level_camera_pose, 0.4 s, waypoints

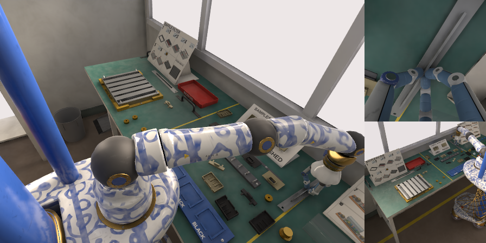R 527 663 410, 1 100 0, 50 0 -87, 1, tips 0 -12 146, 7 4 145, -5 3 146. Base. Camera 677, 4 66 75, 100 -6 0
R632666352501600500550500413001t500500500i500500500m500500500 B500500500

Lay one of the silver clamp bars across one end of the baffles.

R631652352501600500551500414000t500512494i485492490m516490488
